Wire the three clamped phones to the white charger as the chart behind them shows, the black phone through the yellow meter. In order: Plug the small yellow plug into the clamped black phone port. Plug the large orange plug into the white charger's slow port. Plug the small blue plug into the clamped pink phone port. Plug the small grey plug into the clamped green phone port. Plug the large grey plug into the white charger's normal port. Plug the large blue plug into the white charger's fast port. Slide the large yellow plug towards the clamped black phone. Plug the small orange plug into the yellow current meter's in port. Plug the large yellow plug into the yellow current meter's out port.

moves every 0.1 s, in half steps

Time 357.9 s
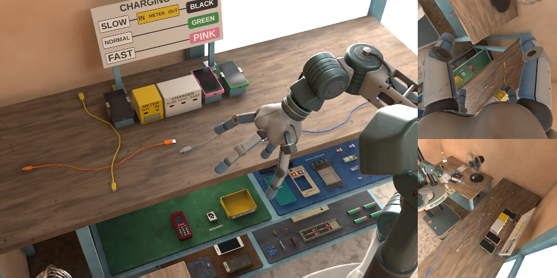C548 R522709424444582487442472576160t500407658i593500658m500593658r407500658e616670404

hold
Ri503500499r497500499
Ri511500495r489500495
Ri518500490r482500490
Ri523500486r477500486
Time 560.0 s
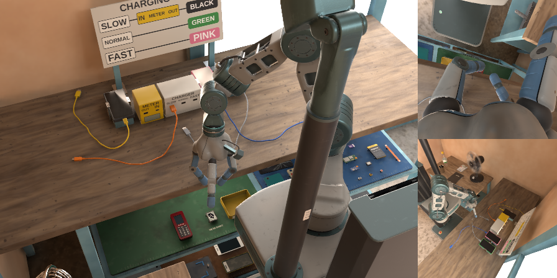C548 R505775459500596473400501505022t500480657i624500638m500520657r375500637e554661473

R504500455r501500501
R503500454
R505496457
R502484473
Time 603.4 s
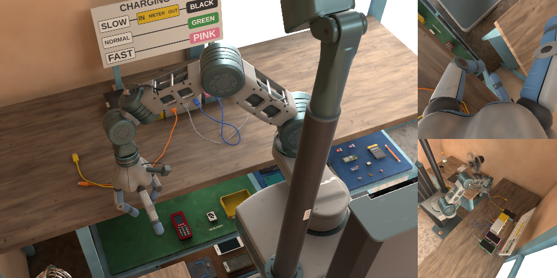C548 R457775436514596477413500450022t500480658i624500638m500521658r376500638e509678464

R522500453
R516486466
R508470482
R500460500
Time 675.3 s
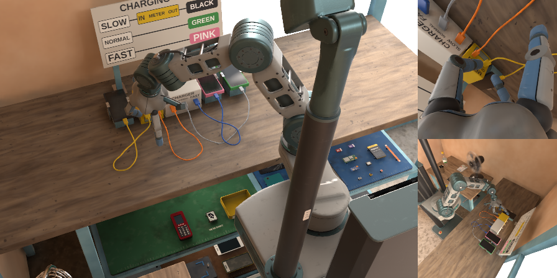C548 R456758513484591539408501460035t500473657i611500648m500527658r391500649e526668473

R530424428488498507500i512500491r485500489
R531426427484498508500i508500494r489500491
R533430427482496509500i506500495
R530436430482496509500i505500496r497500497
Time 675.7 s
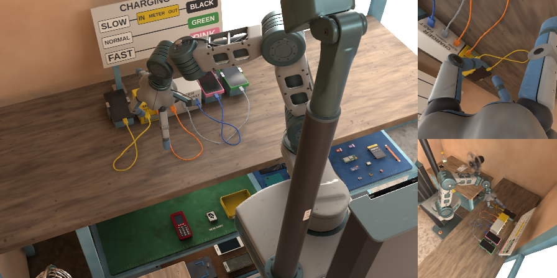C548 R462743498477593529410490458039t500471657i621500641m500529658r377500639e542660469

R527442438483498507500
R521452451485498506500
R515464462489498504500
R512476476
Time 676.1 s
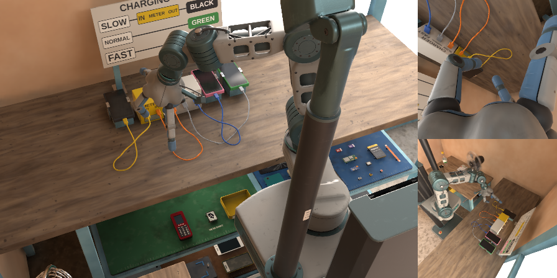C548 R466734488472594520411483458039t500471657i623500639m500529658r376500638e553657468

R506488489496500500500
hold
hold
hold
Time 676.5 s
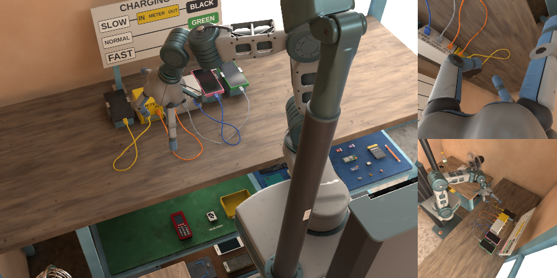C548 R467733487473594519411483459039t500471657i623500639m500529658r376500638e554657468

hold
hold
hold
hold
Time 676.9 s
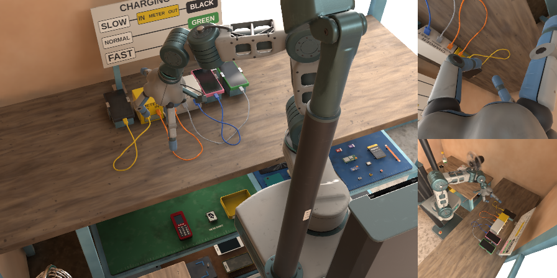C548 R467733487473594519411483459039t500471657i623500639m500529658r376500638e554657468

hold
hold
hold
hold
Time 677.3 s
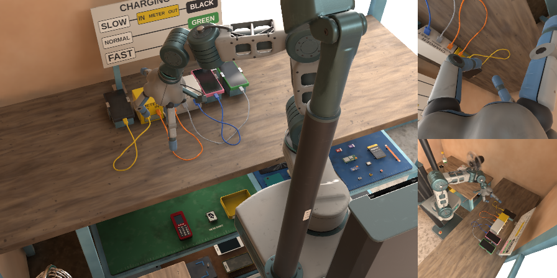C548 R467733487473594519411483459039t500471657i623500639m500529658r376500638e554657468

done
